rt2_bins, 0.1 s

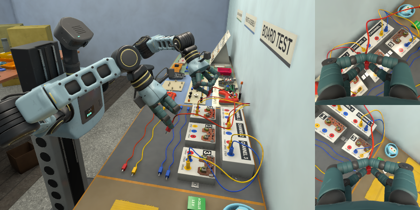R 523 -244 220, 57 12 -82, 52 -82 24, 0, tips 19 -4 109, 19 8 109, -19 15 131, -19 -8 128. L 629 26 219, 55 -34 -76, -67 -73 -16, 0, tips 19 4 109, 19 -8 109, -19 -13 130, -19 10 128. Base. Camera 612 -814 539, -21 88 -43, 97 22 -1

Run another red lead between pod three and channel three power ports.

0 136 129 125 136 120 121 255 128 128 128 128 128 128 128 128 128 128 128 128 141 118 125 119 121 134 255 128 128 128 128 128 128 128 128 128 128 128 128 128 128 128
